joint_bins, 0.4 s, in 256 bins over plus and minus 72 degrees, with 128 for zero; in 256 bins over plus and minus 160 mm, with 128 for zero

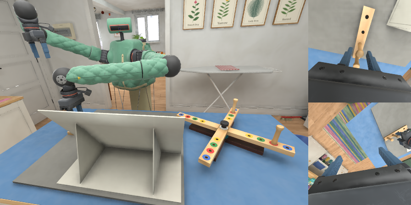R joints 117 25 -93 92 -65 97 -112, 740 3 394, 0 0 -100, 0 100 0, 110. L joints 91 51 -91 98 91 -90 -23, 805 295 105, -1 0 -100, 94 34 0, 42. Torso joints 592. Base. Camera 1134 937 449, -78 -46 -41, -49 87 -4

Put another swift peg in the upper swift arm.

128 128 128 128 128 128 128 255 126 128 128 128 126 130 128 98 128 128 128 128
